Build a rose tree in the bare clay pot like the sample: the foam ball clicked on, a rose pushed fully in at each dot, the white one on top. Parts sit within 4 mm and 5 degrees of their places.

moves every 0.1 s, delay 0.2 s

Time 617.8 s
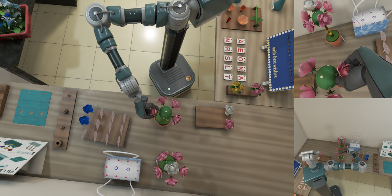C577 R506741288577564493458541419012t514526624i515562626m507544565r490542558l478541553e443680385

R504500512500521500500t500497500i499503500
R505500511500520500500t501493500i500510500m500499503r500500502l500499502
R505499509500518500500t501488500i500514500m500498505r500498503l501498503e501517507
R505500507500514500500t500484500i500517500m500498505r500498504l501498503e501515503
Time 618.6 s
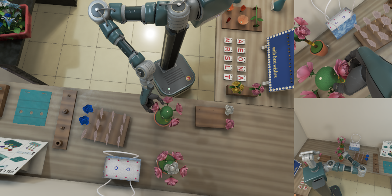C577 R507741294565563459426542447040t515509625i515585626m506543573r490539563l479539557e444688392

Rl500500502
R501499501r500501501
R500499501t500498499r500501501
hold
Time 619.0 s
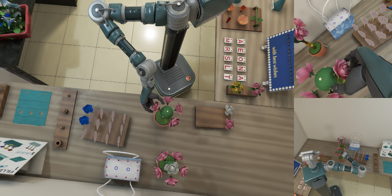C577 R507741294565563458426542448040t515509625i515585626m506544574r490540565l478538559e444688392

R500500501
R500499501
R499499502
R499498503
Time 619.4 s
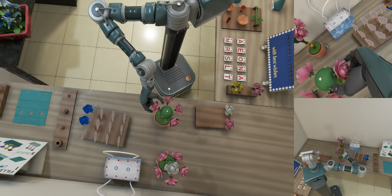C577 R506741295565563459426542448042t515508624i515585626m506544574r490540566l478539559e444688393

R498498503t499500501
R494496505
R489495509t500501500
R486493511
